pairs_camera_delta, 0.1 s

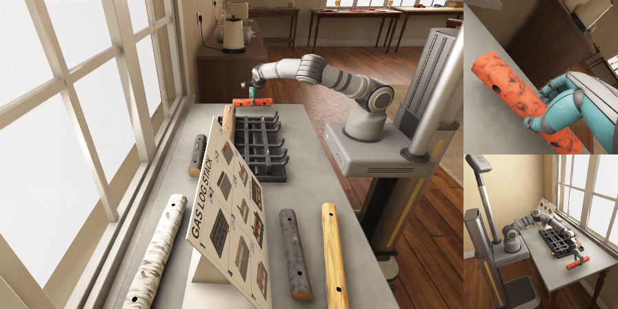R 107 -276 1373, 0 80 60, -9 -59 80, 29, tips 13 18 104, 17 59 105, 3 60 105. Base. Camera 1373, -1 -83 -56

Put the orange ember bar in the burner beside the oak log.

position x=+35 y=-3 z=+2 rotation rx=+4.2 ry=-2.8 rz=-1.3 grip=-15 thumb thumb_x=+1 thumb_y=+16 thumb_z=-4 index index_x=+0 index_y=-11 index_z=-3 middle middle_x=+0 middle_y=-6 middle_z=-2 | base forward=+0 left=+0 turn_left=+0.0
